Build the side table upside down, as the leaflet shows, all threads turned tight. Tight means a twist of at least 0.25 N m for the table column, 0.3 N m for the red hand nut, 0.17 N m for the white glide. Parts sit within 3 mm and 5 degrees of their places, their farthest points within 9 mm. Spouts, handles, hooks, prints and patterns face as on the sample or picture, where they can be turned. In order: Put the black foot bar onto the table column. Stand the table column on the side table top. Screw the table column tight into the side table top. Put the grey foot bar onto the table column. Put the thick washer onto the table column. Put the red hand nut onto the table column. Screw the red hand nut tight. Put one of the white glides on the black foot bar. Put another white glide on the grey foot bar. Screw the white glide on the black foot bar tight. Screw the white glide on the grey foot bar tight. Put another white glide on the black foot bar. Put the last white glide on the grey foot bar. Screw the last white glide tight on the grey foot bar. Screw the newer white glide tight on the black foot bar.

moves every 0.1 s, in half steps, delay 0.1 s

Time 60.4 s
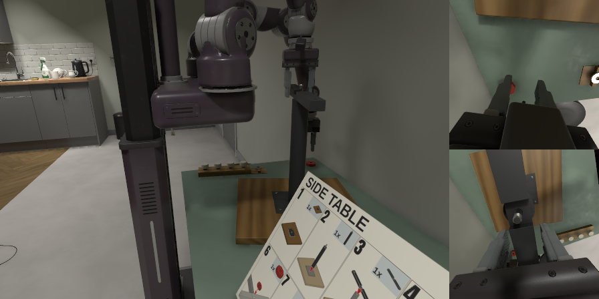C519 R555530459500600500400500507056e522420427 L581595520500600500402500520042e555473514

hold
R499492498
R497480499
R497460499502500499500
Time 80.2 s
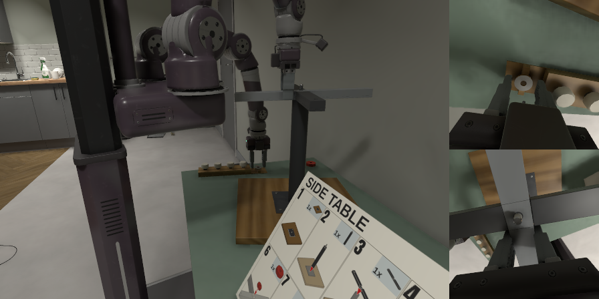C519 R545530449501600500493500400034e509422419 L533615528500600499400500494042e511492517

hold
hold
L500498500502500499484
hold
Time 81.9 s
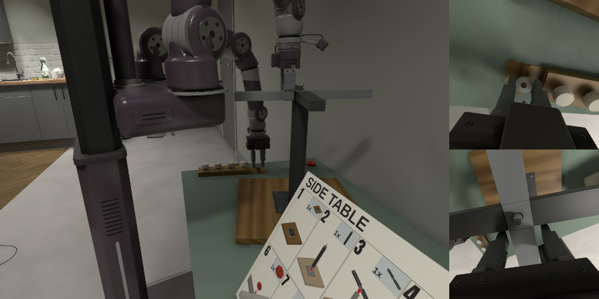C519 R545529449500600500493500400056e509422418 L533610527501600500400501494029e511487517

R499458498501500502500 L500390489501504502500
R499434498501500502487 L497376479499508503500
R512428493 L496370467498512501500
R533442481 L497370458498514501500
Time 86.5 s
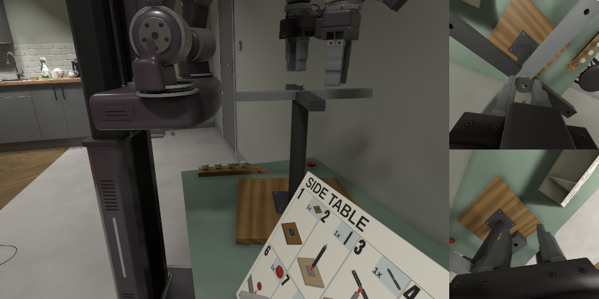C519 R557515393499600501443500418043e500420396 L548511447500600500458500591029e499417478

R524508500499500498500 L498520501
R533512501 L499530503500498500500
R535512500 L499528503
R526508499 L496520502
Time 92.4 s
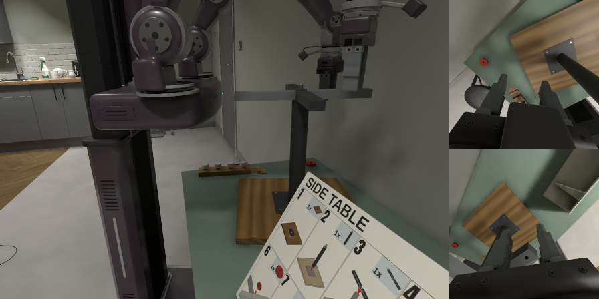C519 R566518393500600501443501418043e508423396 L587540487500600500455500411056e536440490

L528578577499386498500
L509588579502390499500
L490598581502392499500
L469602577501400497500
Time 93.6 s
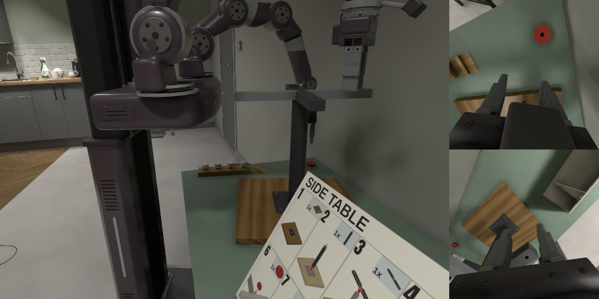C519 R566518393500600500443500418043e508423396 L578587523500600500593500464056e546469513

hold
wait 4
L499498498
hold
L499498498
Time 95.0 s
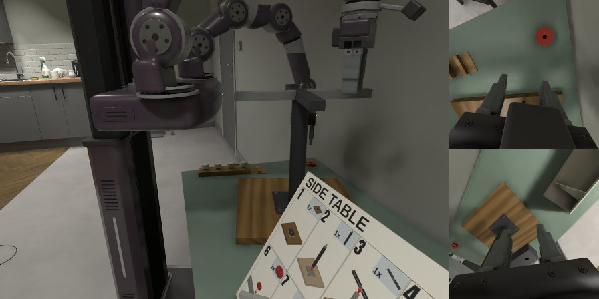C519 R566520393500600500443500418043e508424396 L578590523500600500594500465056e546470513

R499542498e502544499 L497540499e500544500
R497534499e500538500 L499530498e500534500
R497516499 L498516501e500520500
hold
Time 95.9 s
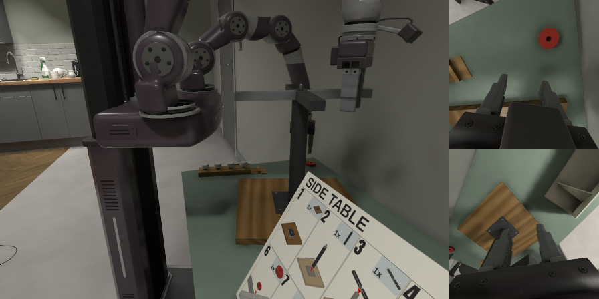C519 R566528393500600500443500418043e508434396 L578598523500600500594500465056e546479514

L539490538500494500500
L554492553499492498500
L557502556499490498500
L550516550500492500500
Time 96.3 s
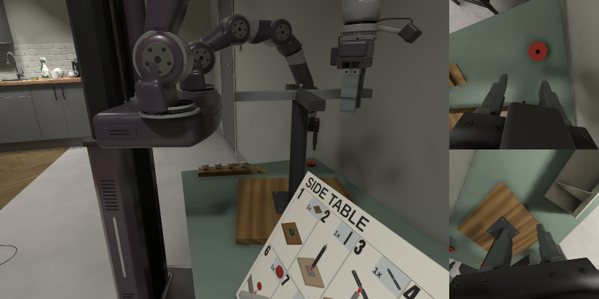C519 R566528393500600501443501418043e508434396 L587597532500600500595500470056e548485519

L532528532
R497500499 L513532514
L501524502
L497514499
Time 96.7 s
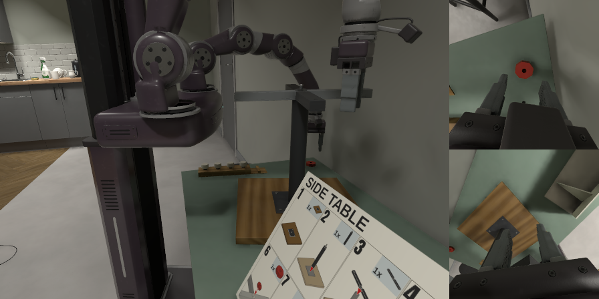C519 R566528393500600500443500418043e508434396 L593603538499600499596500472056e549495521

hold
hold
hold
L499510498500496500500
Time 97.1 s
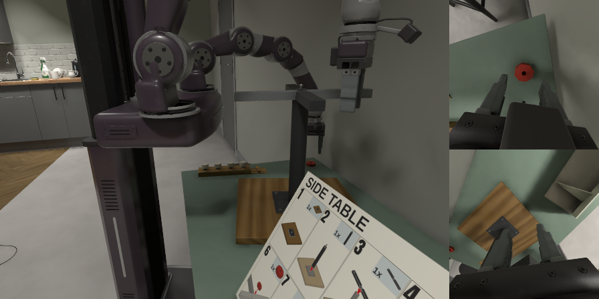C519 R566528393500600500443500418043e508434396 L593604538500600500596500472056e549495521

L498524496502494499500
L498542495
L498552496499498498500
L497550499
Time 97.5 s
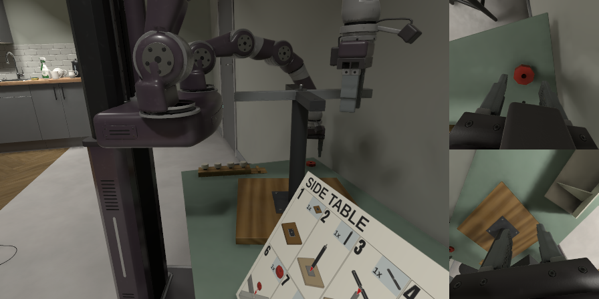C519 R566528393500600500443500418043e508434396 L593611537500600500597500475056e550503520

L498538501
L499522498
L499512498
hold
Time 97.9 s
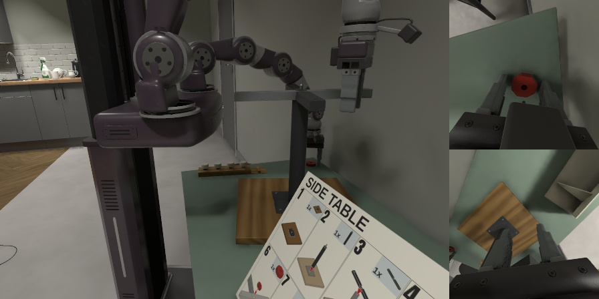C519 R566528393500600500443500418043e508434396 L593618537500600500597500475056e549510520

L497500499
hold
hold
L497498499500500500479
hold
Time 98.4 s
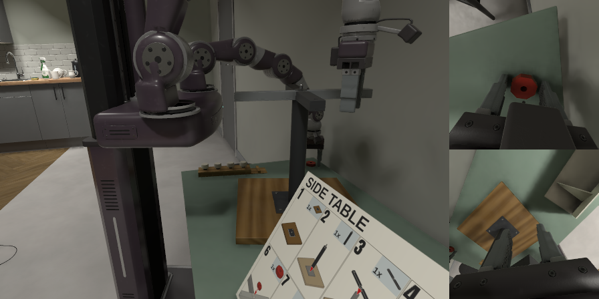C519 R566528393500600500443500418043e508434396 L593619537500600500597499475054e549510520

hold
hold
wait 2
L499482498
L497462497503498501500
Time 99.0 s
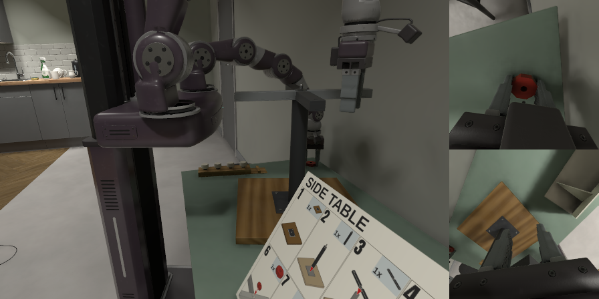C519 R566528393500600500443500418043e508434396 L593618537500600500597499475040e549509520

L486436493503490501500
L469416485500478500500
L447402475498462501500
L428396466499446503500
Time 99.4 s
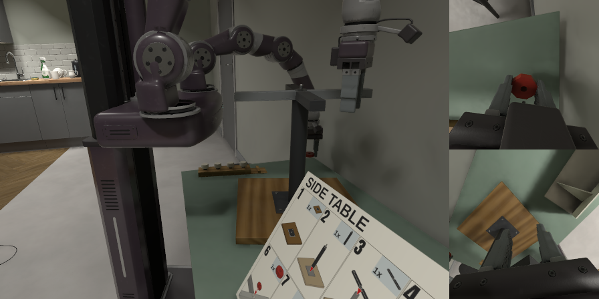C519 R566528393500600500443500418043e508434396 L587602534501600501600499491040e548489519

L417392460499438503500
L417392460498438501500
L419392459498438501500
L418394458497436503500
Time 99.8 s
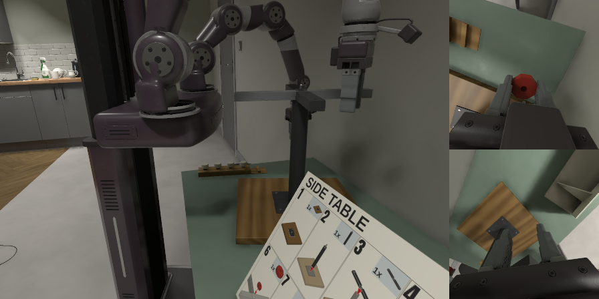C519 R566528393500600500443500418043e508434396 L570580526502600501594498535040e537462514

L417392456497436503500
L419394455499438503500
L418398449499440503500
L422406436498444501500
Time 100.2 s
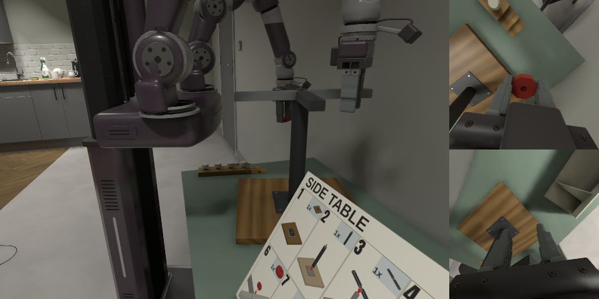C519 R566528393500600500443500418043e508434396 L553558517501600501569499573040e519441506

L430420415498456501500
L441434395497470503500
L455450382
L467460377496500502500
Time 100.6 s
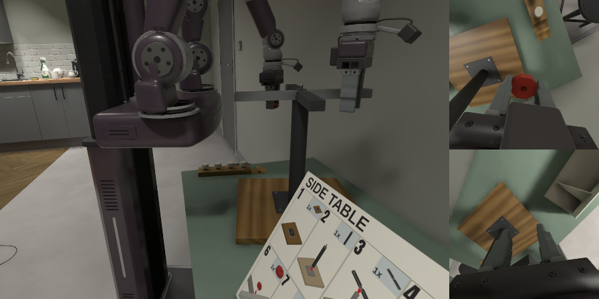C519 R566528393500600500443500418043e508434396 L540544497500600502550498586040e501429493

L474470382496506502500
L481476401496508502500
L487482425
L492488447496504502500
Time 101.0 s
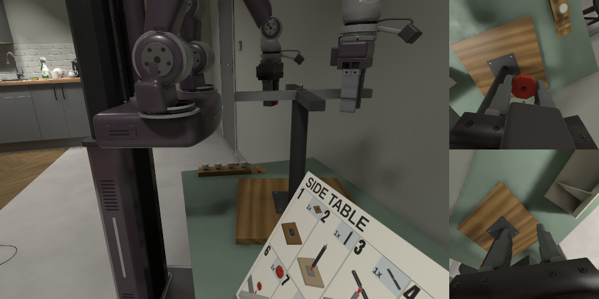C519 R566528393500600500443500418043e508434396 L536539476500600502554498584040e495427487

L494492466
L496494480
L499496492
hold
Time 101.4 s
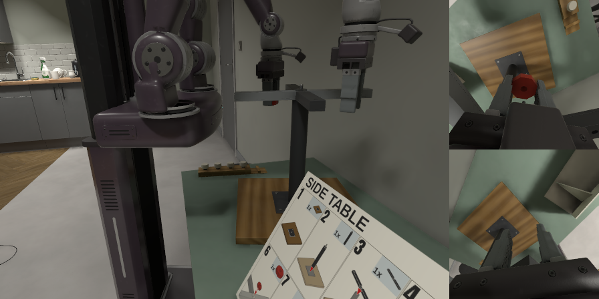C519 R566528393500600501443500418043e508434396 L536538472499600501555500584040e495427486

hold
hold
R498488501e502488499 L497488499e502488499
R498472501e502474499 L497474499e502472499
R498458501e500460500 L498458501e500458500
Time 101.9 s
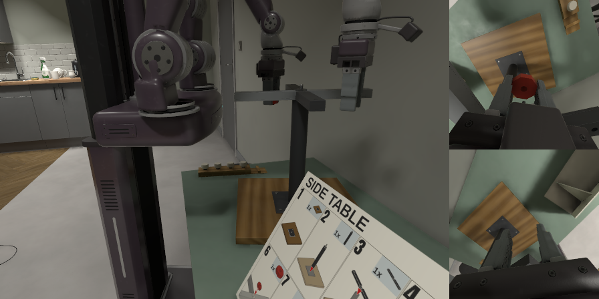C519 R566525393500600501443501418043e508431396 L536535471500600500555500584040e495424486

R497448499e497454499 L498448501e495454502
R497444499e496450500 L498444501e493450503
R496448502e498452501 L497448499e496452502
R498452501e500454500 L498452501e500454500
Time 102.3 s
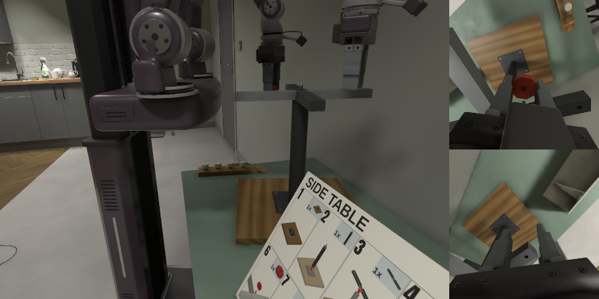C519 R566514393500600501443501418043e507421396 L536524471500600500555500584040e494414486

R498456501e502456499 L498458501e504456498
R498468501e506460499 L498468501e509460496
R498484501 Le507476497
hold
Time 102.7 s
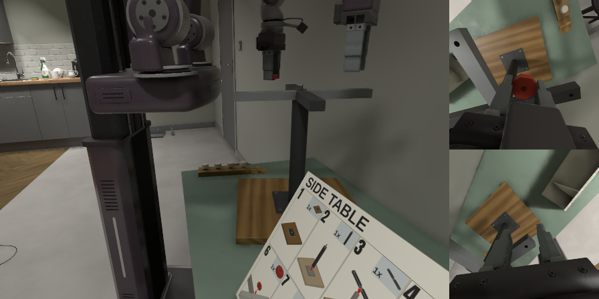C519 R566508393500600501443501418043e508413396 L536518471499600501555500584040e495406485

hold
hold
hold
L506490489499504498500
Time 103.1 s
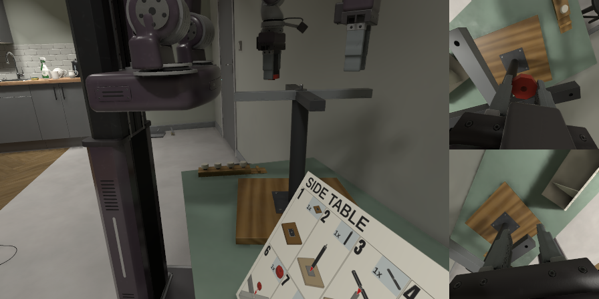C519 R566508393500600501443501418043e508414396 L536518472500600500555500584040e495407485

L517482473499510498500
L531472451499516498500
L542468436500518500500
L544476432498518501500
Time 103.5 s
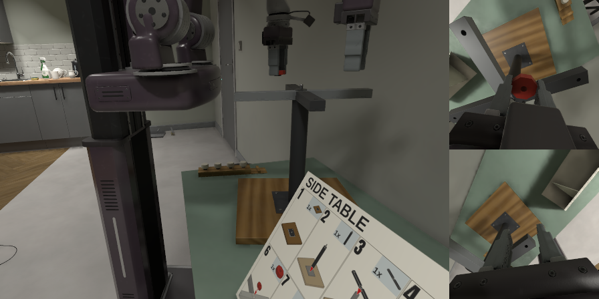C519 R566508393500600500443500418043e508414396 L542513462500600501563499578040e497407482

L538492442498514501500
L523514463497510499500
L507530486
L499528498
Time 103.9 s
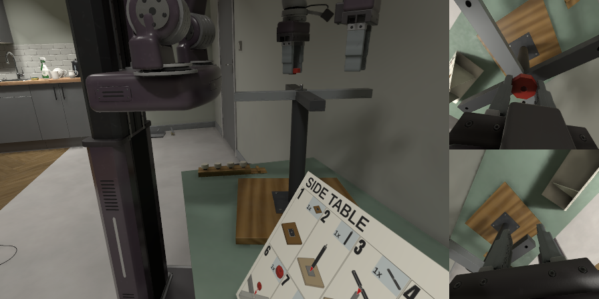C519 R566508393500600501443501418043e508414396 L548515454500600500569500573040e504410477

L498516501
hold
hold
L498500501
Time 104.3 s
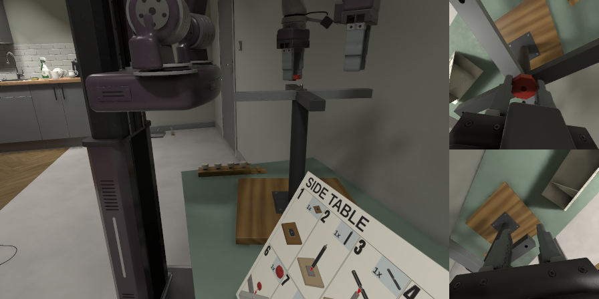C519 R566508393500600501443501418043e508414396 L548517454500600500569500573040e505411477

hold
hold
L501498497
L504498494
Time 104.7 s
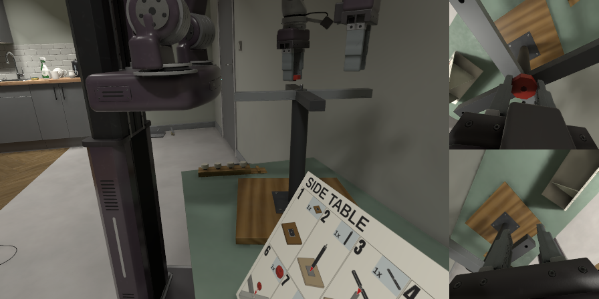C519 R566508393500600501443501418043e508414396 L548518453500600500569500573040e506411477

L506500493
L508500492
L508498492
L506498493
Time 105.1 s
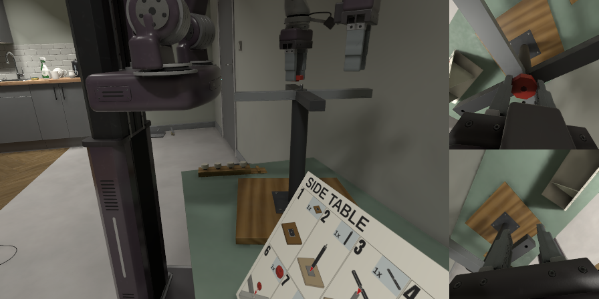C519 R566508393500600501443501418043e508414396 L550518452500600500569500573040e507412475

L506500493
L506500493
L506498493
L508498492
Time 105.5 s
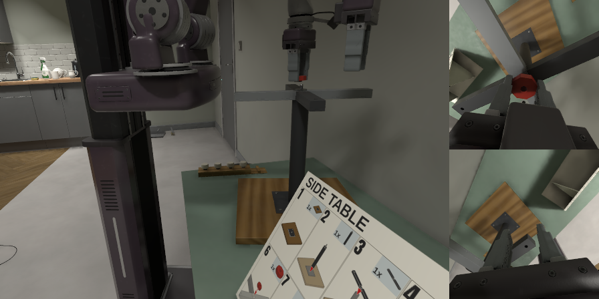C519 R566508393500600501443501418043e508414396 L552518450500600500569500573040e508412474

L508500492
L505502496
L501504497
L500508500
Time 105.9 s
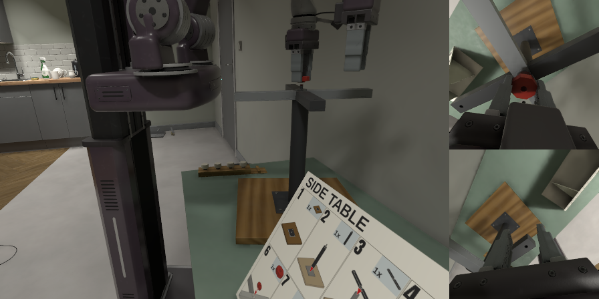C519 R566508393500600501443501418043e508414396 L553519449500600500569500573040e510413473

L498510501
L498510501
L496510502
L498510501
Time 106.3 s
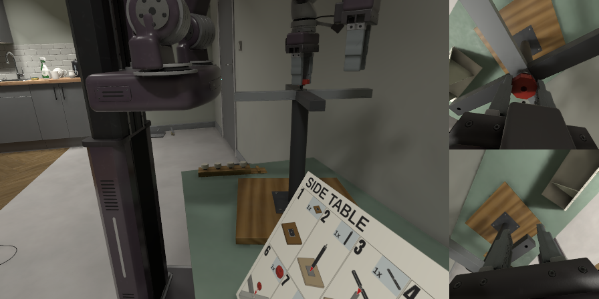C519 R566508393500600501443501418043e508414396 L553521449500600500569500573040e511414473

L498510501
L496512502500500500500
L496518502
L498498501
